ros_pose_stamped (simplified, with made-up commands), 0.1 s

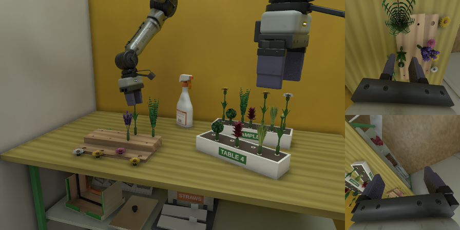R 605 57 387, 0 0 -100, 0 -100 0, 94. L -60 330 187, 21 3 -98, 12 -99 0, 34. Base. Camera 753 -421 454, -60 74 -28, 78 63 1
right_pose: {position: {x: 0.6047, y: 0.0571, z: 0.3866}, orientation: {x: -1.000, y: 0.000, z: 0.000, w: 0.000}}
right_gripper: {position: 0.0940}
left_pose: {position: {x: -0.0601, y: 0.3302, z: 0.1868}, orientation: {x: -0.993, y: -0.060, z: -0.106, w: 0.007}}
left_gripper: {position: 0.0343}
base: {forward: 0.0000, left: 0.0000, turn_left: 0.000}

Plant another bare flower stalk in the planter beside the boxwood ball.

right_pose: {position: {x: 0.6048, y: 0.0571, z: 0.3866}, orientation: {x: -1.000, y: 0.000, z: 0.000, w: 0.000}}
left_pose: {position: {x: -0.0601, y: 0.3302, z: 0.1738}, orientation: {x: -0.993, y: -0.060, z: -0.105, w: 0.007}}
left_gripper: {position: 0.0003}
base: {forward: 0.0000, left: -0.0001, turn_left: 0.000}
